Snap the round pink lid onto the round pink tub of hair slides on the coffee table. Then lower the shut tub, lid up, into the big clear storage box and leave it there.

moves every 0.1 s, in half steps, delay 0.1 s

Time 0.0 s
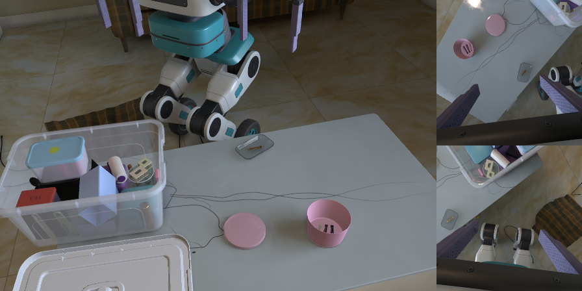C542 R419619522500600500416500554128e366567572 L526609467500600500416500554128e560554533

hold
Le507510493
Le518528484
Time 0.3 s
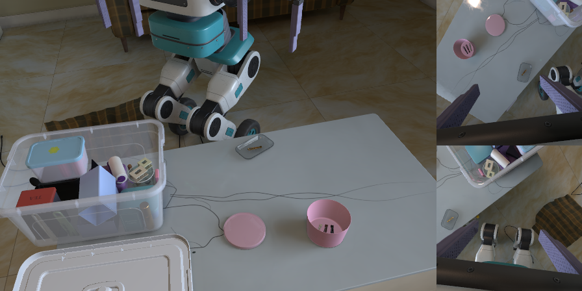C542 R419619522500600500416500554128e365567572 L526609467500600500416500554128e560554533

Le524540477
Le521542474
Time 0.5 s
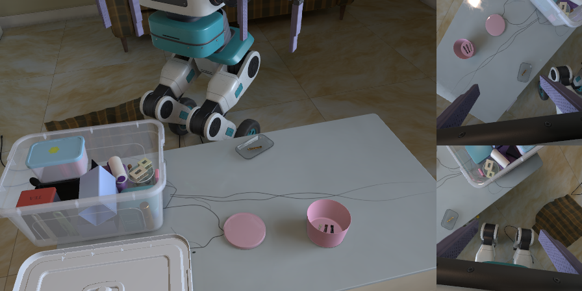C542 R419619522500600500416500554128e365567572 L526609467500600500416500554128e562557531

L499504498e516536477
L499516498500498500500e511520491
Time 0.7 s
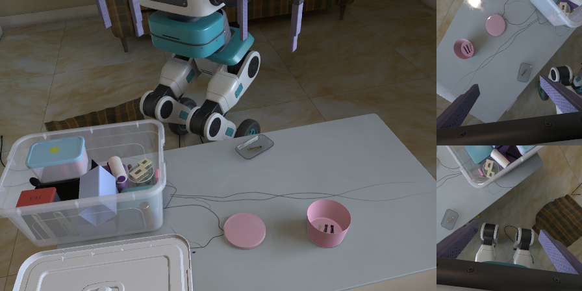C542 R419619522500600500416500554128e366567572 L526609467500600500416500554128e564561528

L499534498498496501500e513514501
L497560495496494501500
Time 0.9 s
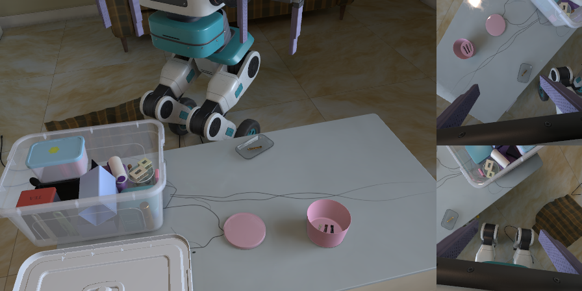C542 R419619522500600500416500554128e366567572 L526611466500600500415500553128e565564527

L496584491494492502500
L496596486493492504500
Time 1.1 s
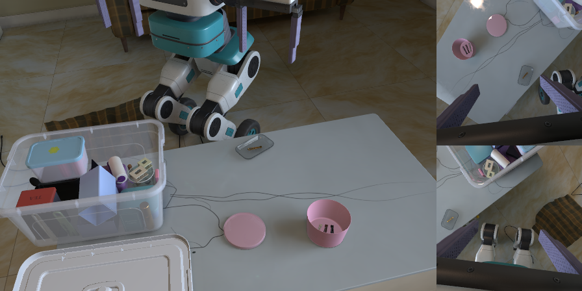C542 R419619522500600500416500554128e365567572 L525619466500600498414501550128e568566527

L494602483493492504500
L491606482492490503500e517542494
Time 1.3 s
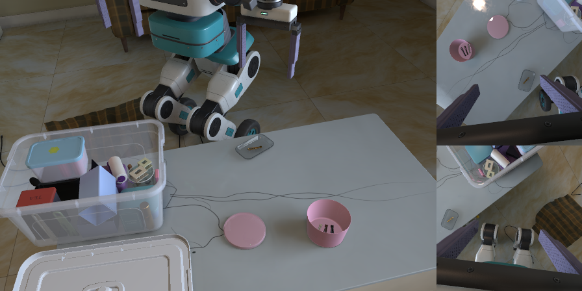C542 R419619522500600500416500554128e365567572 L525630464498600495412500548128e571573527

L490606478492490503500e510532493
L489604476492490503500
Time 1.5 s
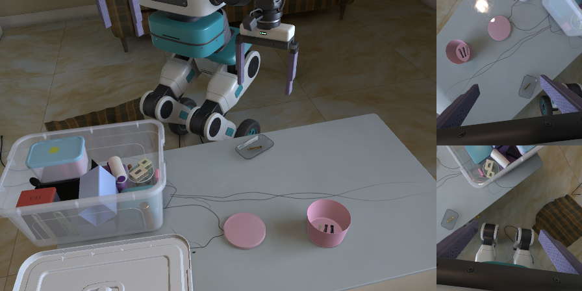C542 R419619522500600500416500554128e365567572 L524642462497600492410501544128e573578526

L488604474492490503500
L488602470491490504500
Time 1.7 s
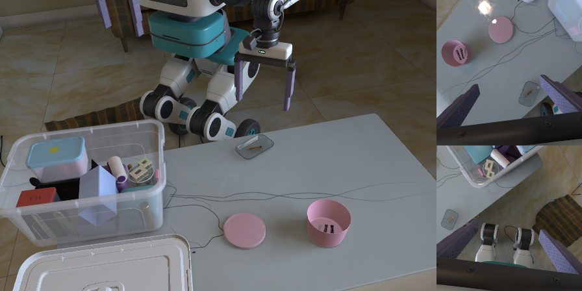C542 R419619522500600500416500554128e366568572 L523653459497599489409501541128e573581524

L487600465491490504500
L486600464492488503500
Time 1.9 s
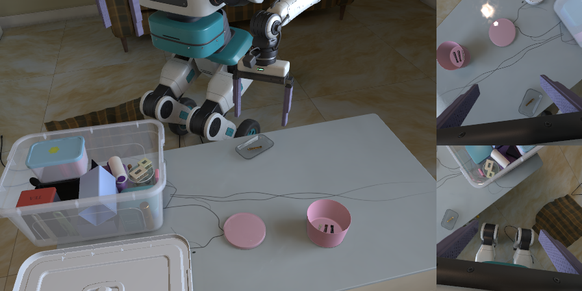C542 R419619522500600500416500554128e366567572 L521665456496599486407501537128e574586521

L484600460492488503500
L482598457491490504500
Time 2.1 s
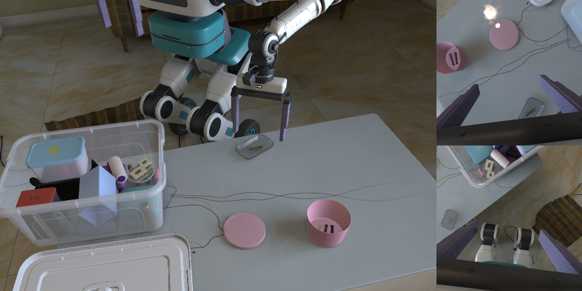C542 R419619522500600500416500554128e366567572 L520676452496599484406501533128e573593518

L481594453491490504500
L482592450489490502500
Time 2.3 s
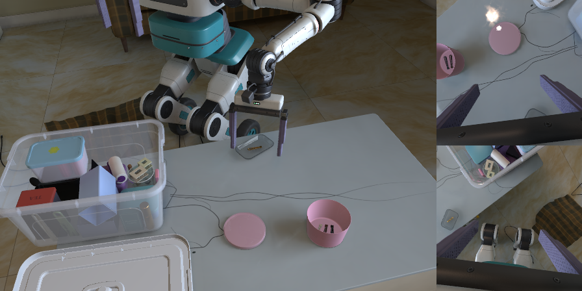C542 R419619522500600500416500554128e366567572 L518687447495598481404501529128e572604514

L479592447489488502500
L478592445492488503500
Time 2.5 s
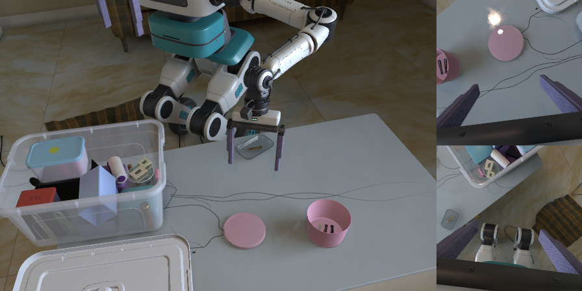C542 R419619522500600500416500554128e366567572 L515697442495597477403501526128e570618513

L477586443492490503500
L477578443491492501500
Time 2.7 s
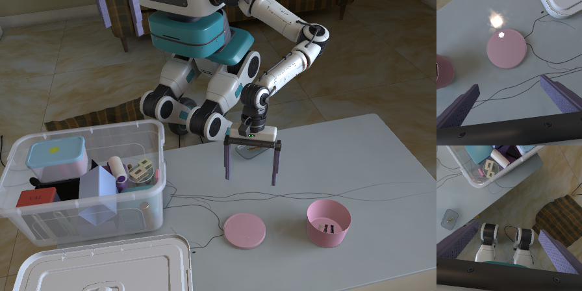C542 R419619522500600500416500554128e366567572 L513707436495597475402500521128e565630511

L482566450491492501500
L486544464494494502500
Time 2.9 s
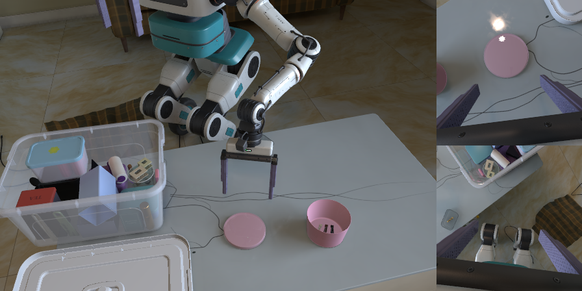C542 R419619522500600500416500554128e366567572 L510715430495596472402500519128e559639509

L493524478496496501500
L500508488
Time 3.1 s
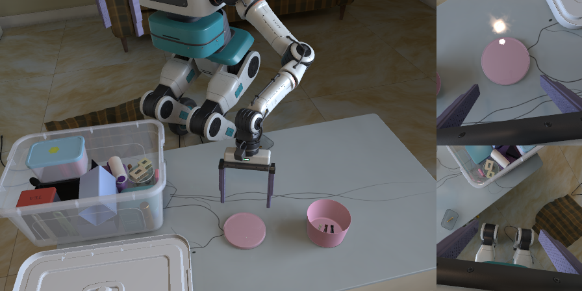C542 R419619522500600500416500554128e366567572 L509719427495595471401500517128e555643508

hold
L502498499
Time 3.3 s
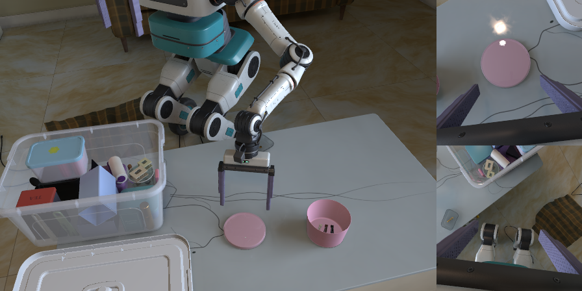C542 R419619522500600500416500554128e366567572 L509720426495595470401500516128e553644508

hold
L502502499
L502508496
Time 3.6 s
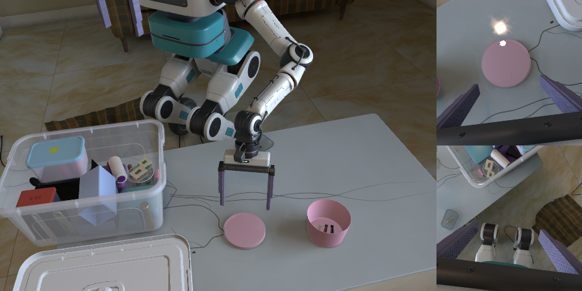C542 R419619522500600500416500554128e366567572 L509720426495595470401500516128e553644508

L500514493
L501522487
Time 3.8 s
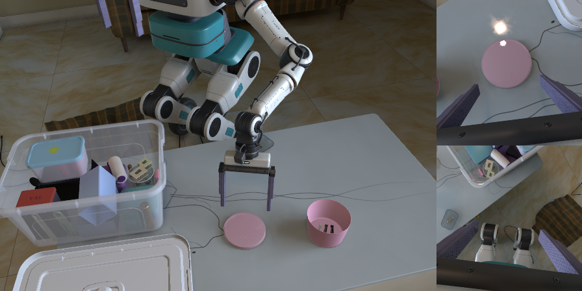C542 R419619522500600500416500554128e366567572 L509721425495595470401500516128e553644508

L500530486
L500532486
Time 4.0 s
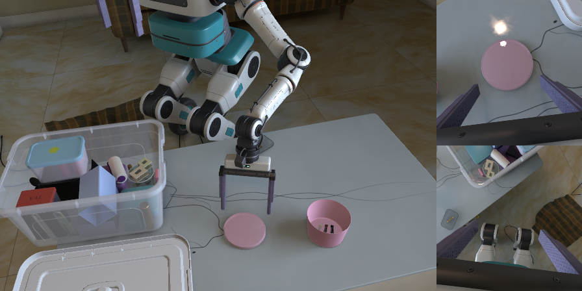C542 R419619522500600500416500554128e366567572 L509724424495595470401500516128e552646507

L498530489
L500526493
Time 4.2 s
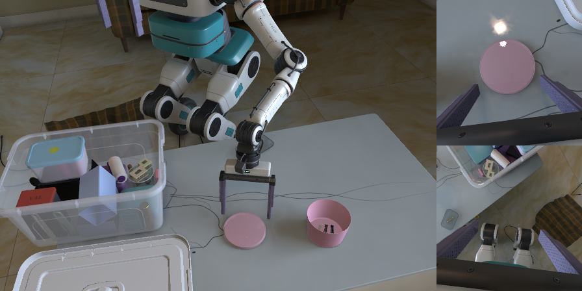C542 R419619522500600500416500554128e366567572 L509728422495595470401500516128e549647507

L498522494
L500514493
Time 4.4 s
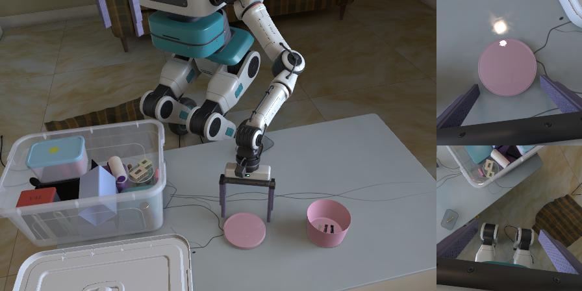C542 R419619522500600500416500554128e366567572 L509730422495595470401500516128e547649507

L498510494
L498504489
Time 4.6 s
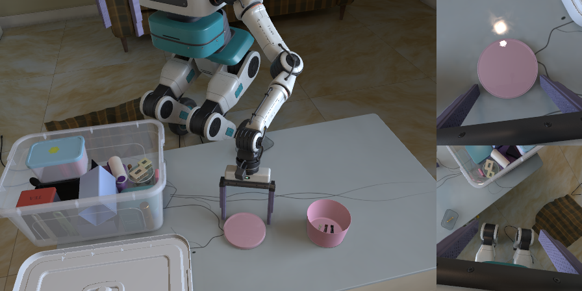C542 R419619522500600500416500554128e366567572 L509732421495595470401500516128e546650506

L498500487
L498498489
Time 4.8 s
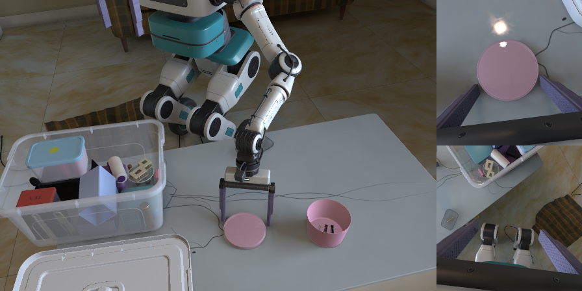C542 R419619522500600500416500554128e366567572 L509732420495595470401500516128e545650506

L498500494
L498502497
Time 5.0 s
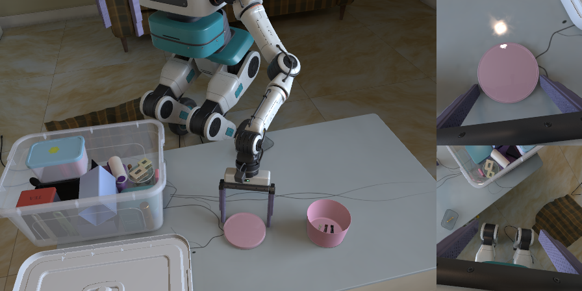C542 R419619522500600500416500554128e366567572 L509732419495595470401500516128e544650505

hold
hold
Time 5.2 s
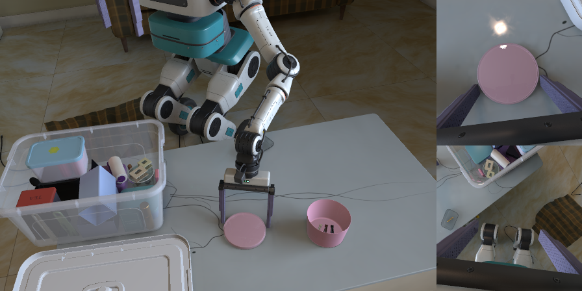C542 R419619522500600500416500554128e366567572 L508732418495595470401500516128e543650505

L502498499500500500485
hold
hold
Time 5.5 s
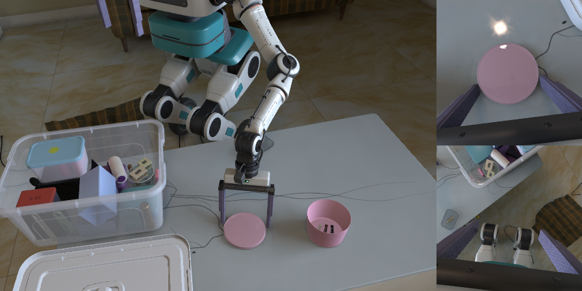C542 R419619522500600500416500554128e366567572 L508732418495595470401500516128e543650505

hold
hold
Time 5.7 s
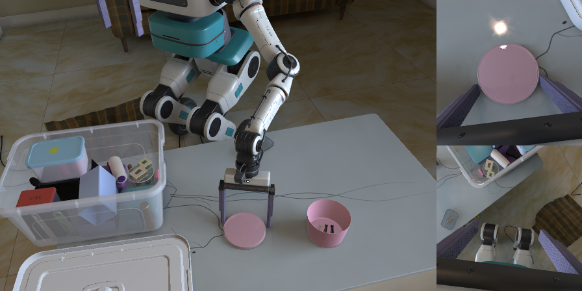C542 R419619522500600500416500554128e366567572 L509732418495595470401500516124e543650505

hold
hold
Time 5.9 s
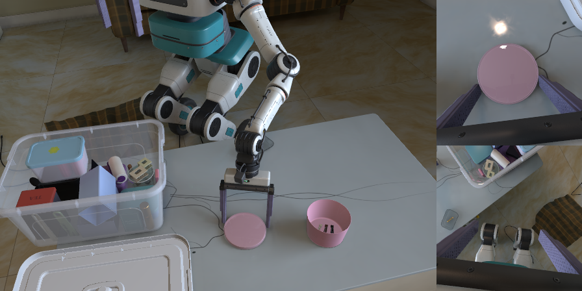C542 R419619522500600500416500554128e366567572 L509732418495595470401500516123e543650505

hold
L500492500
L500480500
L502458499500496500500
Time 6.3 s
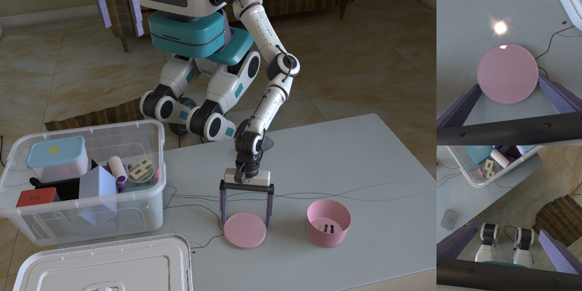C542 R419619522500600500416500554128e366568572 L509731418495595470401500516123e543650505

L506438498500494500500
L518424498500490500500
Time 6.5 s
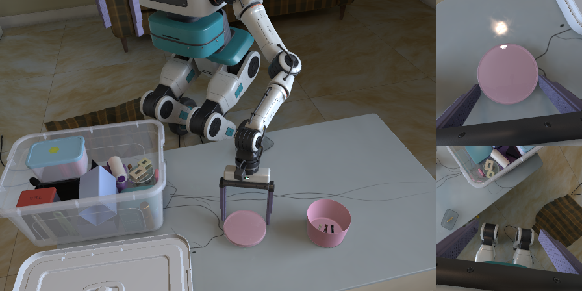C542 R419619522500600500416500554128e366568572 L509727418496595470401500515123e545648505

L531420499500484500500
L547426498500482500500
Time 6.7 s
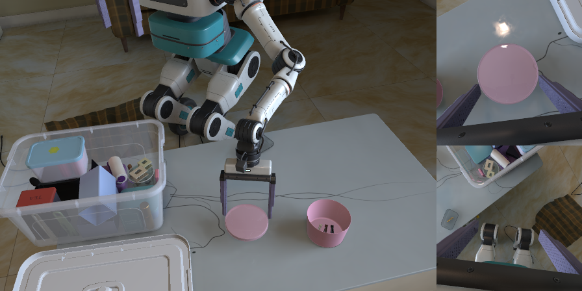C542 R419619522500600500416500554128e366567572 L510719418497595469401500512123e548645505

L562438496501482502500
L575454494501482502500
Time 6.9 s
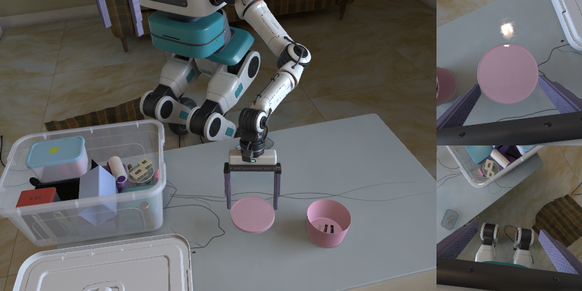C542 R419619522500600500416500554128e366567572 L515711418499595469400501504123e552642505

L585468495500480500500
L589482494500480500500
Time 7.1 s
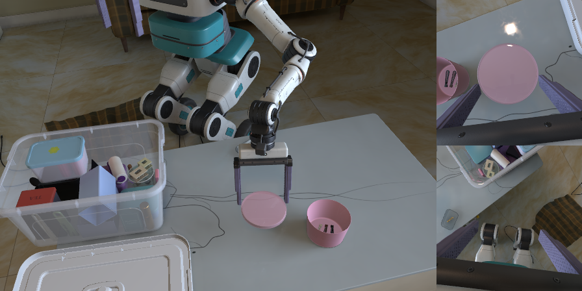C542 R419619522500600500416500554128e366568572 L523705417500595469400500498123e556638506

L592492495502482499500
L592498495501482497500
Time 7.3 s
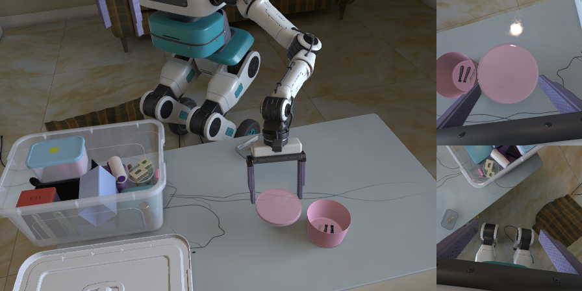C542 R419619522500600500416500554128e366568572 L533703417503595469401499490123e559635507

L589500494499482498500
L582500494499484498500
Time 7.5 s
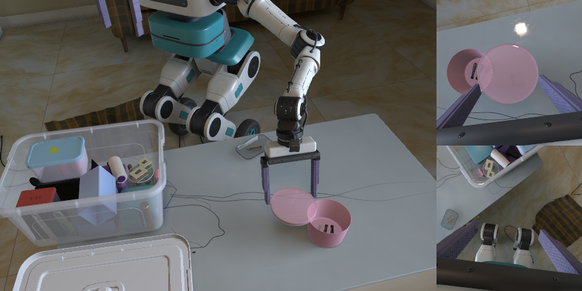C542 R419619522500600500416500554128e366568572 L543703416505595470401500483123e562633509

L572500496500488500500
L550498496500492500500
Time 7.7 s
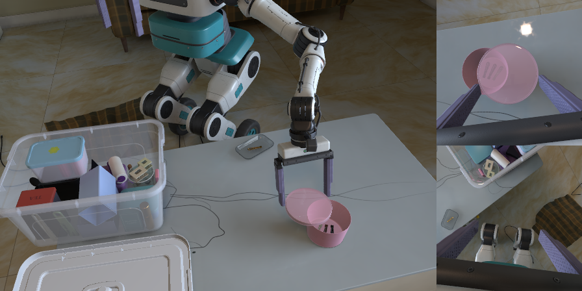C542 R419619522500600500416500554128e366568572 L553703416507595470403500477123e563631509

L529500498
L513500498
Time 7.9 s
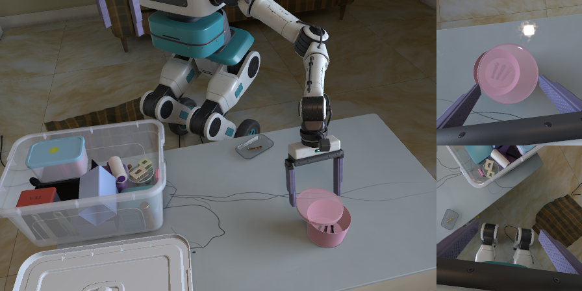C542 R419619522500600500416500554128e366567572 L559703416508595470403500474123e564630510

hold
hold
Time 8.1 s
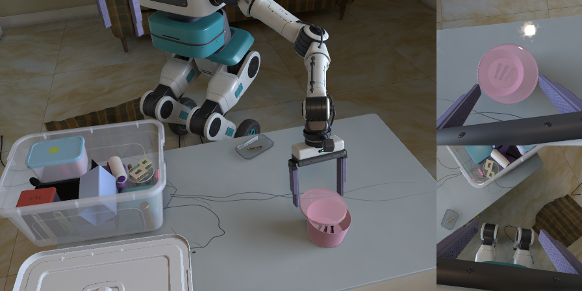C542 R419619522500600500416500554128e366567572 L560703415508595470404500474123e564630510

hold
L503504501497500499500
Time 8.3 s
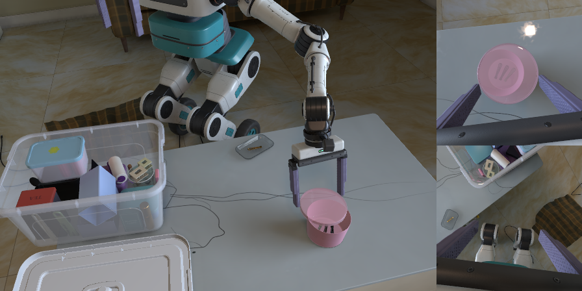C542 R419619522500600500416500554128e366567572 L560703415508595470404500474123e564630510

L508510502494500499500
L516518502491500497500
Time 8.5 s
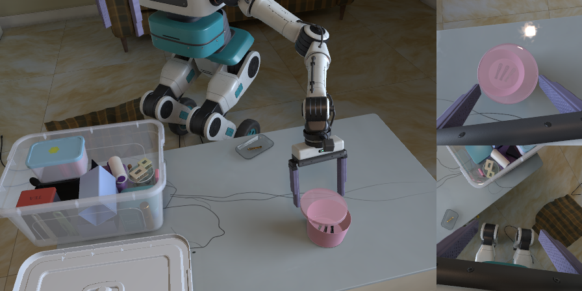C542 R419619522500600500416500554128e366567572 L561703416509595469404500474123e564630510

L518524502486502497500e524482518
L518526502486500497500e521482517
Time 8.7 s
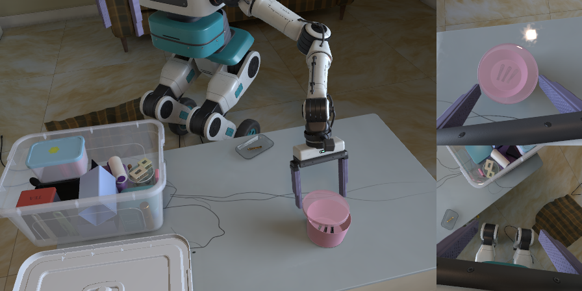C542 R419619522500600500416500554128e366567572 L563706416510593465404501474123e566629512

L516522502489500498500
L508518502
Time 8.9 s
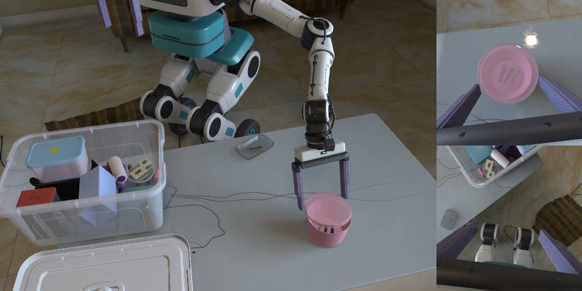C542 R419619522500600500416500554128e366567572 L565708416511591461404500474123e569627514

L503514501
L500512500
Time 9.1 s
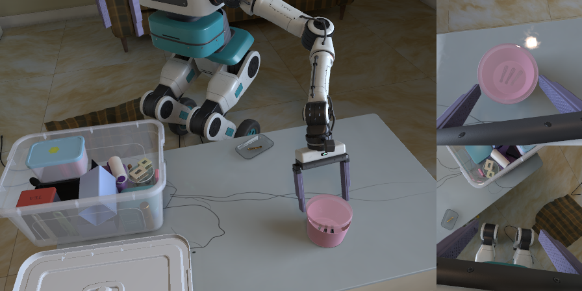C542 R419619522500600500416500554128e365567572 L565710416511591459403500474123e569627515

L499508498
L499504496
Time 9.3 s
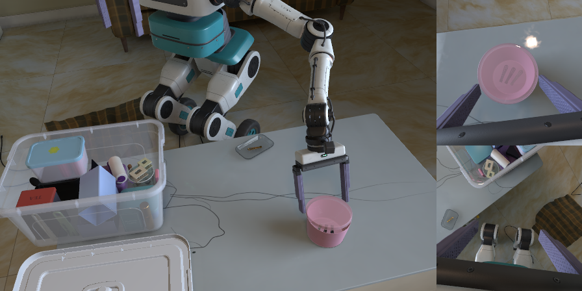C542 R419619522500600500416500554128e365567572 L565711416511591459403500474123e569628515

L503504493
L503502493
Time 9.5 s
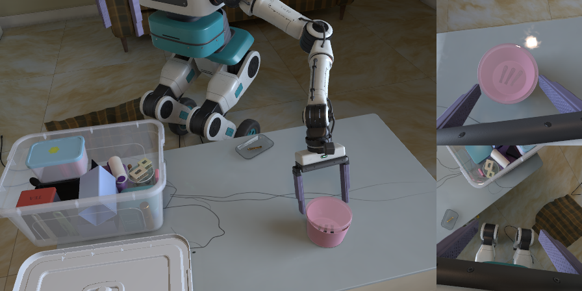C542 R419619522500600500416500554128e365567572 L565712416511591459403500474123e568629514

L503500491
L505502492506500501500
